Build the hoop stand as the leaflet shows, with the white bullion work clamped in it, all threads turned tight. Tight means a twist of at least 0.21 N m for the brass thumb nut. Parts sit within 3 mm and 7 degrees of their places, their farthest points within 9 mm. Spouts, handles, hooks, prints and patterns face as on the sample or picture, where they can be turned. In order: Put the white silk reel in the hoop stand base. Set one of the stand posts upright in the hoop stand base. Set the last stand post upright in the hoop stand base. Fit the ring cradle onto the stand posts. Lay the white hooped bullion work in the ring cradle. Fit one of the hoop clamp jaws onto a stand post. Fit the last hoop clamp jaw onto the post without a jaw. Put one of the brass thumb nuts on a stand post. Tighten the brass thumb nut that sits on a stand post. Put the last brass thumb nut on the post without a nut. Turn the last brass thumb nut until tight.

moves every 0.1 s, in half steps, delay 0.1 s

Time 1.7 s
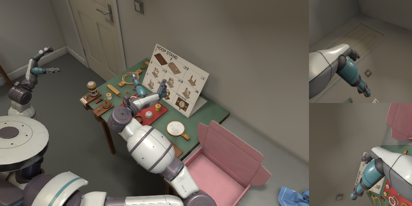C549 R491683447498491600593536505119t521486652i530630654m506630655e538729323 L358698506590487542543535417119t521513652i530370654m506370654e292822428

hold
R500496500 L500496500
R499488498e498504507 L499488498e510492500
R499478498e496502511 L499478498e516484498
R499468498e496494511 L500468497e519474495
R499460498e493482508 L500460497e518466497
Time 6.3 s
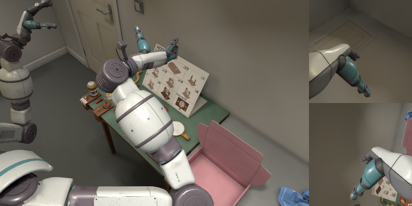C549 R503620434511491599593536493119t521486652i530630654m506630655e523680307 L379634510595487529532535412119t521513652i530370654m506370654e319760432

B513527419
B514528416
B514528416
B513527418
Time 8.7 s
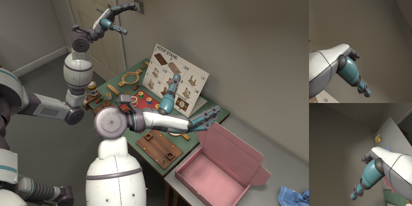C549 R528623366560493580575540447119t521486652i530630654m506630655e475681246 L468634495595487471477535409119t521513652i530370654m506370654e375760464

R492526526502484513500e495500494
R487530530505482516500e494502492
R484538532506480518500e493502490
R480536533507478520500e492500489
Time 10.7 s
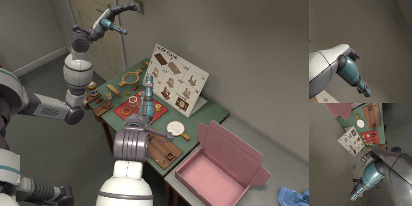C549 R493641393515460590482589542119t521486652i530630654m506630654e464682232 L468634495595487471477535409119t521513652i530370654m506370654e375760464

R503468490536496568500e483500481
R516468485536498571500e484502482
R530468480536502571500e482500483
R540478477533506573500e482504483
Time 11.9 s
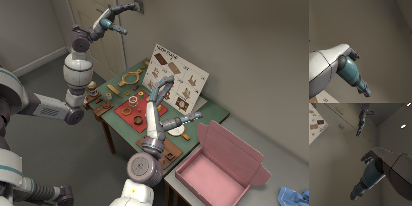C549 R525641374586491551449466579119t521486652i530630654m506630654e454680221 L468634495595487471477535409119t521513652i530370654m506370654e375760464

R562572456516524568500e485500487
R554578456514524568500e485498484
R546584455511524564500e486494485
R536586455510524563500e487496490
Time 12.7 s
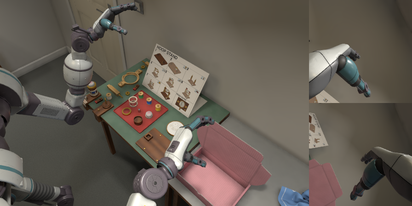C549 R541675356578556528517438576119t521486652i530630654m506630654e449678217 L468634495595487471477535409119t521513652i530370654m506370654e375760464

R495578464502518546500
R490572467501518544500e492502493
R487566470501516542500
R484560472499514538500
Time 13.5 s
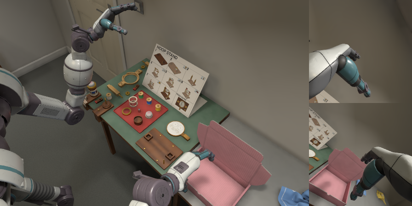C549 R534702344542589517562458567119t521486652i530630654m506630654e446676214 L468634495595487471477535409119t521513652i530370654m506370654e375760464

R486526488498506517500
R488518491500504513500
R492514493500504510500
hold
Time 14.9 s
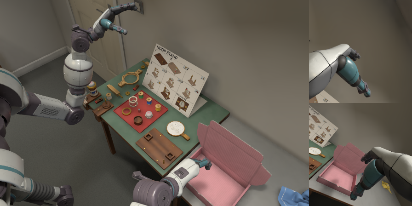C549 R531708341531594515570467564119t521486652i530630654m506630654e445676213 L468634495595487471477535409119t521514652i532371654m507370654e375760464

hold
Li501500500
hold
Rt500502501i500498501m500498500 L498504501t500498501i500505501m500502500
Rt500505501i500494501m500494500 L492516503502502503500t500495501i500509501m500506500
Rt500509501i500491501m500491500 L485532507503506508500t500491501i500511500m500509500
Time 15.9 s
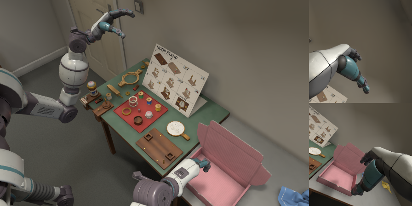C549 R531708341531594515570467564098t522498653i530617655m506618654e445676213 L464643497594496466470537412097t522502655i533386655m509382654e361761470

Rt500511500i500489500m500489500 L472568516519518528500t500499498i500511500m500511500
Rt500511500i500489500m500489500 L472570516520520530500t500496499i500511500m500511500
Rt500510500i500489500m500489500 L472568513520520530500t500492499i500505500m500511500
Rt500508500i500496500m500495500 L472568513522520529500t500490500i500505500m500505500
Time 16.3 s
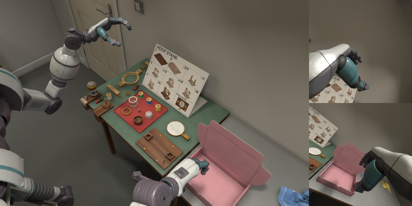C549 R531708341531594515570467564072t522512653i530604655m506604654e445676213 L459658499588518456452540422078t522496654i533400655m509396654e337755482

Rt500502500i500496500m500495500 L475570514523520527500t500489500i500504500m500505500e421458535
Rt500502500 L475568514523520527500t500489500m500504500e433458531
Ri500497500m500499500 L474568512523520527500t500497500e443460528
R500502500t500499500i500499500m500499500 L474570512525518526500m501500500
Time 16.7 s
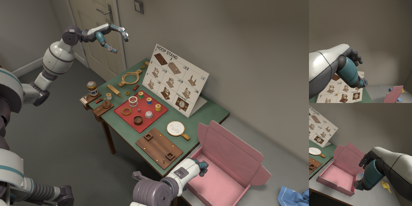C549 R531708341531594515570467564058t522518653i530597655m506596654e445676213 L452674502574544449433540438056t522482653i533405655m509405654e317745491

Rt499500500i500499500 L476572511527520525500t500499500m500501500
Rt500501500i500501500m499500500 L476570511528520524500t500499500
Rt500502500i500499500m500499500 L476570511528520524500t500489499i500505499m500506499
Ri500500499m500499500 L477570510528518524500t500498500i501500500m501500500
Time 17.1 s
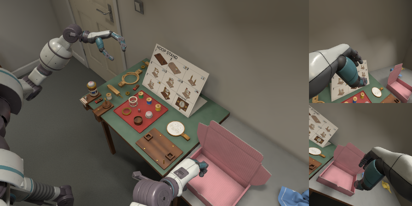C549 R531708341531594515570467564057t521518653i530596655m506596654e445676213 L447688504560563450421538453056t522482653i533406655m509406654e310740495

Ri500499500m501500500 L477570510529518521500t500498500i500499500m500498500
L476572508530520520500m500497500
Rm500501500 L476572508532520519500
L475570507532520519500
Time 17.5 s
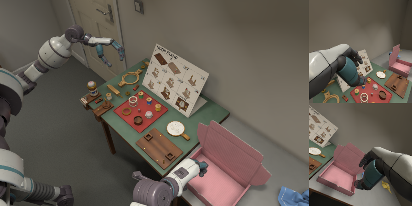C549 R531708341531594515570467564055t521520653i530595655m506596654e445676213 L441705506542581459409533474052t522478653i533406654m509406654e303733498

L475570507531518517500
L475572507532518516500
L475574507532520516500
L478564504530518513500
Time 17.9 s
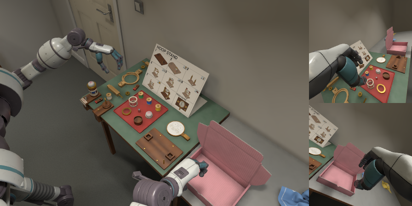C549 R531708341531594515570467564055t521520653i530595655m506596654e445676213 L436718508529592472404528490052t522478653i533406654m509406654e299730499

L487538502518510507500
L496514501
hold
hold
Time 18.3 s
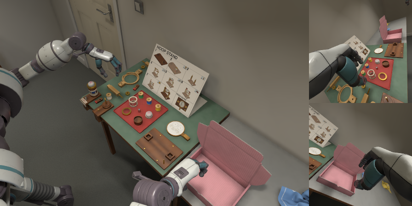C549 R531708341531594515570467564055t521520653i530595655m506596654e445676213 L433727509523596483403523501052t522478653i533406654m509406654e296728498

L494508502504500502500
L488518504510500503500
L482532503515502503500
L482542503519502505500e481510482
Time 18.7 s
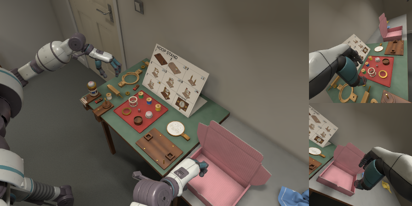C549 R531708341531594515570467564055t521520653i530595655m506596654e445676213 L432729510521597487402522502052t522478653i533406654m509406654e294728498

L480556503525502506500e476512478
L476566505530502507500
L472582503532504509500
Ri500501500 L471584505533504510500
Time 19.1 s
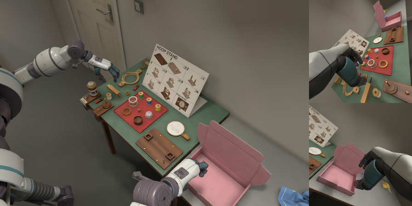C549 R531708341531594515570467564055t521520653i530595655m506596654e445676213 L427741512517598504402517507052t522478653i533406654m509406654e289730494

L471590505534506512500
L474588505531506511500
L478580504528504511500
L481568505524502509500
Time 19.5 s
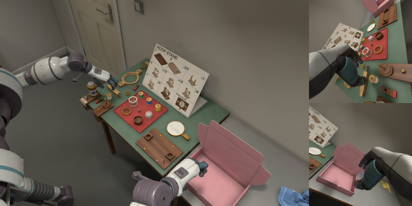C549 R531708341531594515570467564056t521520653i530596655m506596654e445676213 L422759514510596525401507514052t522478653i533406654m509406654e282731488

L487556502519502508500e490516477
L491544502511502504500e495514481
L496526501507500502500e496510488
hold
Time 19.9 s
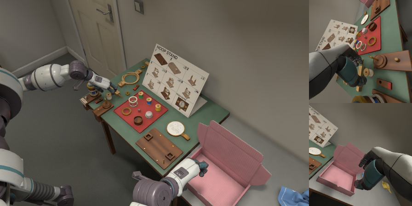C549 R531708341531594515570467564056t521520653i530596655m506596654e445676213 L419769515507593536401501515052t522478653i533406654m509406654e280734484

hold
hold
hold
L502514503
L502528506497500500500
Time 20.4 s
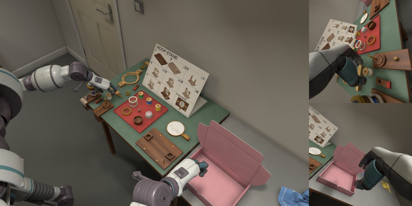C549 R531708341531594515570467564056t521520653i530596655m506596654e445676213 L419770515506593537401501515052t522478653i533406654m509406654e280734484

L501536504
L501532502
L500530500
L502528499
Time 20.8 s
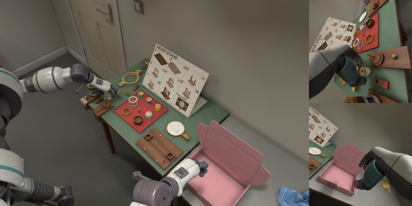C549 R531708341531594515570467564056t521520653i530596655m506596654e445676213 L419776516506593536401501515052t522478653i533406654m509406654e280736482

L500518500
L500508500
hold
Lt500498500i500501500m500501500
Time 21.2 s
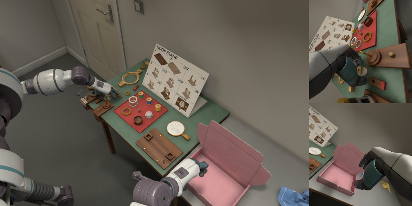C549 R531708341531594515570467564056t521520653i530596655m506596654e445676213 L419780516506593536401501515052t522478653i533406654m509406654e280737481

Lt500495500i500505500m500504500
Lt500495500
Lt500495500i500504500m500504500
Lt500496500i500504500m500504500
Lt500496500i500504500m500504500
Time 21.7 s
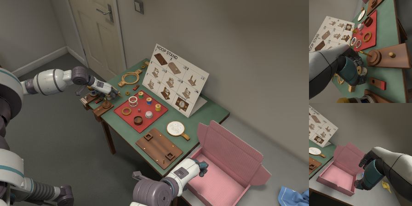C549 R531708341531594515570467564056t521520653i530596655m506596654e445676213 L419780516506593536401501515043t522473653i533411654m509410654e280737481

Lt499496500i500504500m500504500
Lt499496500i500504500m500504500
Lt500496500i500504500m500504500
Lt500496500i500504500m500504500
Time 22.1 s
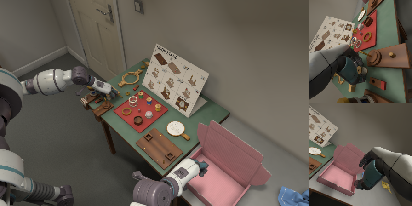C549 R531708341531594515570467564056t521520653i530596655m506596654e445676213 L419780516506593536401501515033t521469653i533415654m509414654e280737481

Lt500496500i500504500m500504500
Lt500496500i500504500m500504500
Lt500501500i500504500m500499500
Li500505500
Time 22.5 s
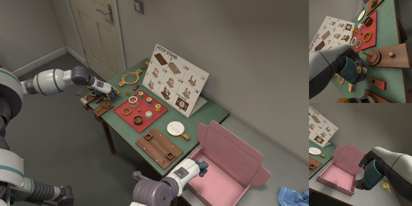C549 R531708341531594515570467564056t521520653i530596655m506596654e445676213 L419780516506593536401501515026t521465654i533420655m509418654e280737481

Lt500495499i500501500m500502500
Lt501487497i500503499m500506499
Lt502480495i499506498m499509497
Lt501482495i499508497m499510496
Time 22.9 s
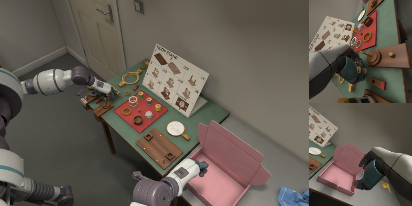C549 R531708341531594515570467564056t521520653i530596655m506596654e445676213 L419780516506593536401501515023t522464653i534423655m509418655e280737481

Lt501484495i499508497m499511496
hold
Li499506498
hold
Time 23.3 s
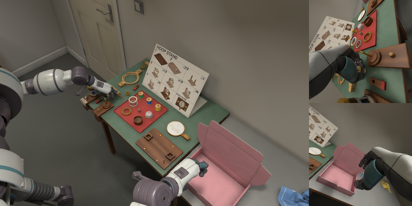C549 R531708341531594515570467564056t521520653i530596655m506596654e445676213 L419780516506593536401501515018t522461652i534425653m508419654e280737481

hold
L500482500
L502460499502502499500
L507438492500504497500
L513430480499506496500t500485496i499505499m500511496e506482521
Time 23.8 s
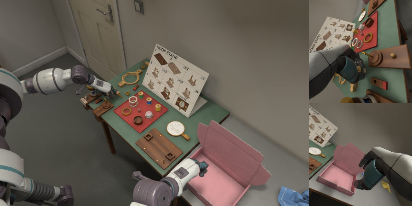C549 R531708341531594515570467564056t521520653i530596655m506596654e445676213 L420775516507593537401502516018t522461652i534426653m508419654e280734483

L525424463498510494500e514486525
L539424445498516494500e523490527
L550434430498518491500e532496526
L558444421496520488500e537502522
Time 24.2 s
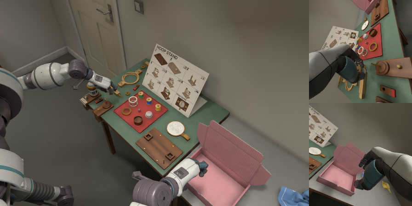C549 R531708341531594515570467564056t521520653i530596655m506596654e445676213 L425760507514593535403506524018t522461653i534426654m508419654e284732488

L560462414495520486500
L562468413495520486500
L563476412493520488500
L565480410490520487500t499484495e559528505
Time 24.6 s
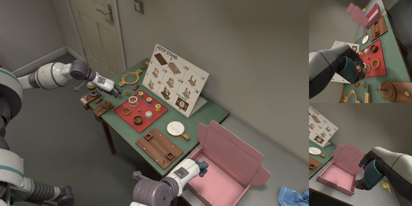C549 R531708341531594515570467564056t521520653i530596655m506596654e445676213 L436752492525592531407513535018t522461653i534426654m508419654e290734491

L567486409490520487500e564536499
L568490408492520489500e568540494
L568492408493520490500e575538493
L568496408492518493500e582540488
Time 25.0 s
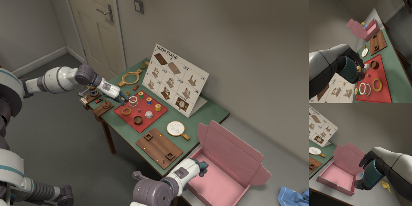C549 R531708341531594515570467564056t521520653i530596655m506596654e445676213 L449749473535591522414522546018t521461653i534426654m508419654e303740491

L568502408495518496500e589542485
L568502408496516498500e597542479
L570502407498516501500e602540475
L569504405500514503500e607538469
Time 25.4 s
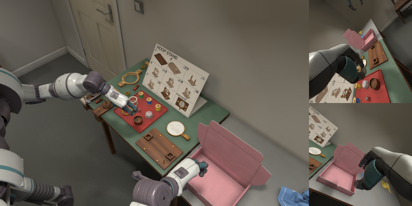C549 R531708341531594515570467564056t521520653i530596655m506596654e445676213 L463749455540591515420526555018t521461653i534426654m508419654e321748488

L570506407504512505500e612532465
L569510405505512506500e614530461
L569510405506510508500e619524458
L569512405507510510500e619518452
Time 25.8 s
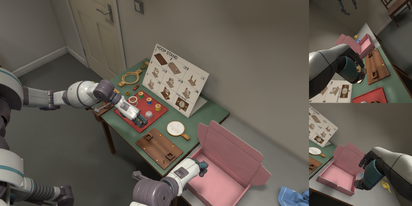C549 R531708341531594515570467564056t521520653i530596655m506596654e445676213 L477750436538592513425522562018t521461653i534426654m508419654e344755481

L569514405510508510500e618512448
L569516405513508510500e615506443
L567522406513508510500e606504442
L567520409512508509500
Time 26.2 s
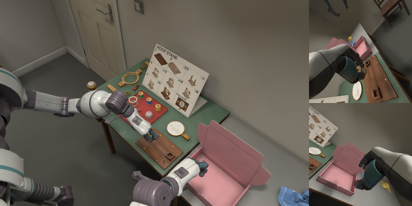C549 R531708341531594515570467564056t521520653i530596655m506596654e445676213 L490753417532593518427512568018t521461653i534426654m508419654e368758471

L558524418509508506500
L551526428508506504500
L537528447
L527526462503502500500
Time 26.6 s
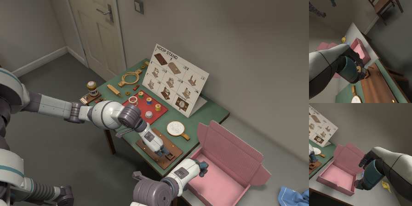C549 R531708341531594515570467564056t521520653i530596655m506596654e445676213 L502758400528593523430503572018t521461653i534426654m508419654e385758460

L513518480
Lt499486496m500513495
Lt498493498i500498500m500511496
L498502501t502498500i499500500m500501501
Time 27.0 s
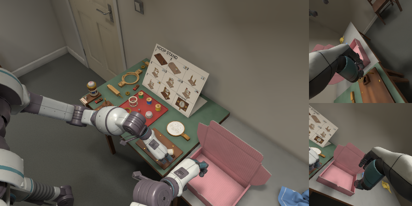C549 R531708341531594515570467564056t521520653i530596655m506596654e445676213 L506762395527593525431501572000t521448649i533430652m508429650e388758456

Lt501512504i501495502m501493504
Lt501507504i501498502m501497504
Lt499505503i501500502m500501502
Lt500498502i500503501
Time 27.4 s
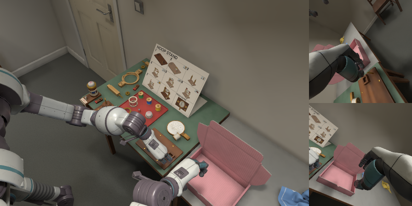C549 R531708341531594515570467564056t521520653i530596655m506596654e445676213 L506762395528593524431502572009t522455652i533427654m509425654e388758456

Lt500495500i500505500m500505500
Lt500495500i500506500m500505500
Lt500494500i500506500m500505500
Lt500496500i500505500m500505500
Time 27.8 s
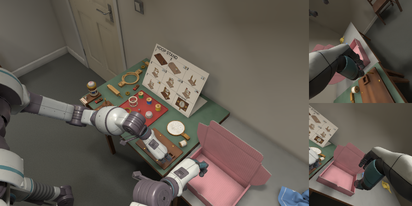C549 R531708341531594515570467564056t521520653i530596655m506596654e445676213 L506762395528593524431502572001t522452653i534431655m509431655e388758456

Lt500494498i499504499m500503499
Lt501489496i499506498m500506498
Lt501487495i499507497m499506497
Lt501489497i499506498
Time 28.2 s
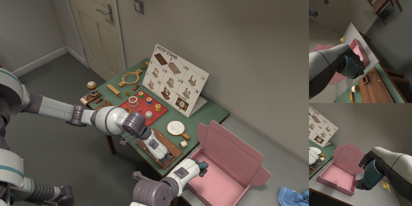C549 R531708341531594515570467564056t521520653i530596655m506596654e445676213 L506762395528593524431502572000t521448653i533436655m509435654e388758456

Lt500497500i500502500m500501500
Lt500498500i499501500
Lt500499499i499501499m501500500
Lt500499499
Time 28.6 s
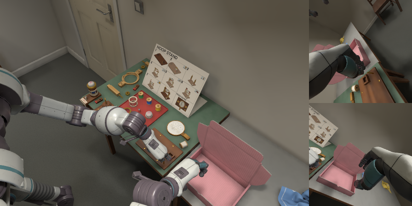C549 R531708341531594515570467564056t521520653i530596655m506596654e445676213 L506762395528593524431502572000t521448653i534436655m509435654e388758456

hold
Lt500496499m499502499
hold
L506496505502500499500t501500500i500498500m500498500
L514492515503502498500t500513501i502487501m501487501
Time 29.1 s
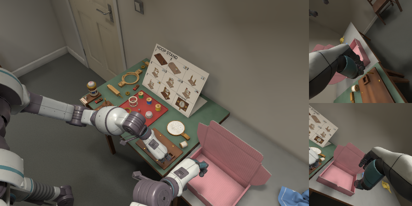C549 R531708341531594515570467564056t521520653i530596655m506596654e445676213 L506762395528593524431502572000t521448653i533435655m509435654e388758456

L526492528505504494500t501522501i503476501m500477501
L537500539510508490500t500529500i500479500m500474500
L547510552513510485500t500520499i498484499
L556518560515510483500i498491499
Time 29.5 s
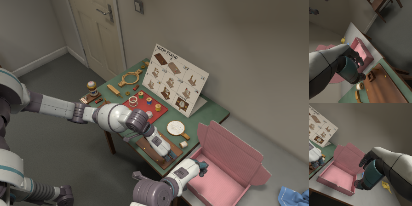C549 R531708341531594515570467564056t521520653i530596655m506596654e445676213 L512761401533590528434501575039t522472654i535413655m509411655e390756459

L560524565515512481500
L561526567517512479500
L556532563515512481500
L550532555514510482500
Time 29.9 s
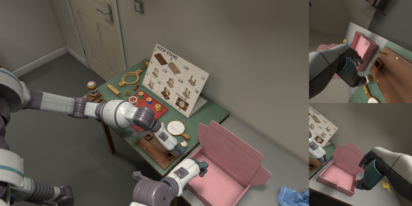C549 R531708341531594515570467564056t521520653i530596655m506596654e445676213 L525765414547582534440500580051t522478653i534406654m509406654e390752465

L538530544511508484500
L529530531506506488500
L516524518502504493500
L508512507
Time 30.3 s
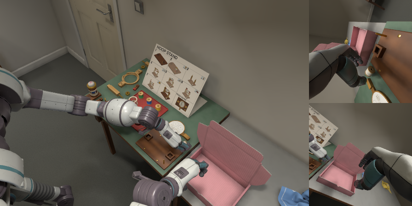C549 R531708341531594515570467564056t521520653i530596655m506596654e445676213 L533771423555575537444501583051t522478653i534406654m509406654e389751469

hold
hold
hold
L502514503500502500500
L505526506500504500500
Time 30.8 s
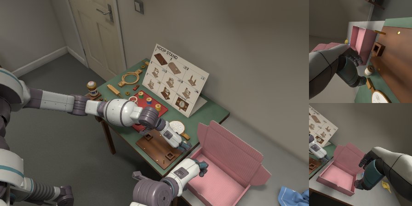C549 R531708341531594515570467564056t521520653i530596655m506596654e445676213 L533772423556574537445501583051t522478653i534406654m509406654e388751469

L503534508
L502532503500502500500
L500530500
L499528498
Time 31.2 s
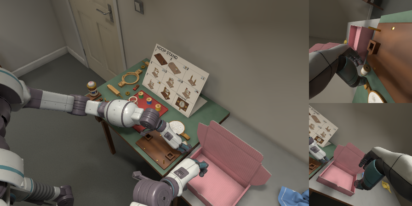C549 R531708341531594515570467564056t521520653i530596655m506596654e445676213 L534778424557574536446501584051t522478653i534406654m509406654e388751469

L499518498
L499508498
hold
Lt500496500i500503500m500503500
Lt500494500i500504500m500505500
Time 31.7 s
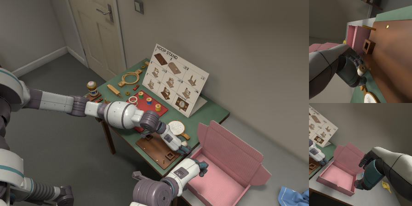C549 R531708341531594515570467564056t521520653i530596655m506596654e445676213 L534781424557574535446501584051t522478653i533406654m509406654e387752468

Li500504500
Lt500496500i500504500m500505500
Lt500497500i500504500m500505500
Li500504500m500505500
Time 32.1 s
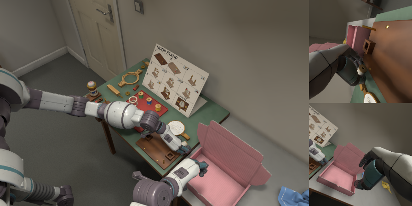C549 R531708341531594515570467564056t521520653i530596655m506596654e445676213 L534781424557574535446501584040t522472653i533411654m509412654e387752468

Lt500497500i500504500m500505500
Lt500497500i501504500m500505500
Lt500497500i501504500m500505500
L501502502t499497500i500504500m500505500
